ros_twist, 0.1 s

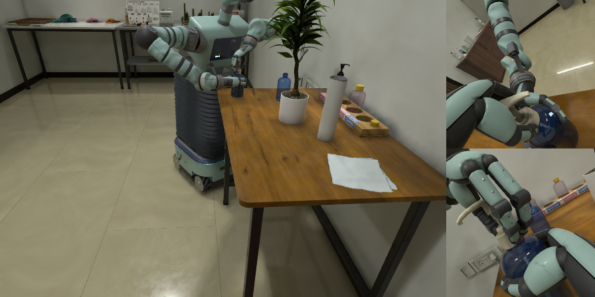R 420 -108 802, -48 85 -21, 87 50 1, 36, tips 16 17 103, 19 67 105, 5 63 105. L 434 -124 855, 0 0 -100, -14 99 0, 21, tips 16 -23 104, 20 -57 105, 5 -56 105. Base. Camera 1446 -952 1180, -70 52 -49, 58 81 2

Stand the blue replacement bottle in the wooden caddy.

right_twist: {linear: {x: 0.000, y: 0.000, z: 0.000}, angular: {x: 0.00, y: 0.00, z: 0.00}}
right_gripper: {position: 0.021}
right_thumb: {thumb_x: 0.000, thumb_y: 0.000, thumb_z: 0.000}
right_index: {index_x: 0.000, index_y: 0.000, index_z: 0.000}
right_middle: {middle_x: 0.000, middle_y: 0.000, middle_z: 0.000}
left_twist: {linear: {x: -0.003, y: -0.006, z: -0.004}, angular: {x: 0.00, y: 0.01, z: -1.04}}
left_gripper: {position: 0.005}
left_thumb: {thumb_x: 0.000, thumb_y: 0.000, thumb_z: 0.000}
left_index: {index_x: 0.000, index_y: 0.000, index_z: 0.000}
left_middle: {middle_x: 0.000, middle_y: 0.000, middle_z: 0.000}
cmd_vel: {linear: {x: 0.000, y: 0.000}, angular: {z: 0.00}}
